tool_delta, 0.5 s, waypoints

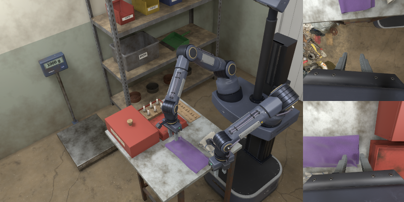R 10 1250 1125, 4 100 -5, -64 6 76, 36. L 217 1179 816, 0 100 0, 90 0 43, 35. Base. Camera 1301, -6 65 76, 100 9 0

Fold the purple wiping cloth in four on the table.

R500506540500501503500 L500500500500501499500 B500500500
